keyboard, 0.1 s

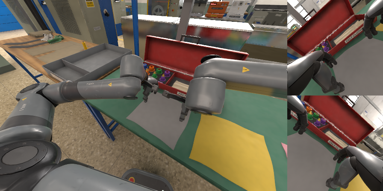R 184 357 245, -1 100 -1, 57 1 82, 62, tips 17 7 124, 27 86 124, 6 86 124, -13 40 67. L 33 357 351, -1 100 -2, -56 -2 -83, 63, tips 17 -7 124, 27 -86 124, 6 -86 124, -13 -40 67. Base. Head 14 46. Camera 419, 0 72 70, 100 0 0

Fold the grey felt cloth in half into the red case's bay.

R> a5 f3 s5 L> d1 f3 s5 i1 e1
